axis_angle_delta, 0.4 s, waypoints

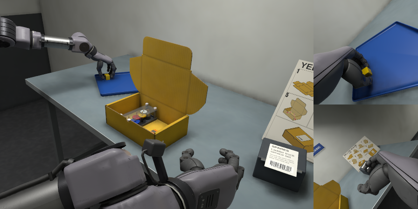R 639 -232 1014, 26 93 -27, 96 -27 -3, 47, tips 15 16 125, 23 78 125, 5 78 125, -14 78 122, -35 79 110. L 461 671 823, 7 2 -100, -95 -31 -7, 30, tips 15 -25 124, 22 -69 125, 5 -69 125, -13 -70 121, -33 -70 109. Base. Camera 465 -581 1317, 18 86 -47, 98 -19 4

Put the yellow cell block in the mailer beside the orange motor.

right position: 0.0 0.0 0.0; thumb: 0.0 -0.1 0.0; index: 0.0 0.0 0.1; middle: 0.0 0.0 0.1; ring: 0.0 0.0 0.0; little: 0.0 0.0 0.0
left position: 0.0 0.0 0.0; rotation: 0.92 -0.04 0.39 0.1; gripper: 2.6; thumb: 0.1 -0.1 0.0; index: 0.0 0.1 0.0; middle: 0.0 0.1 0.0; ring: 0.0 0.2 0.0; little: 0.0 0.1 0.0
base: 0.0 0.0 0.0
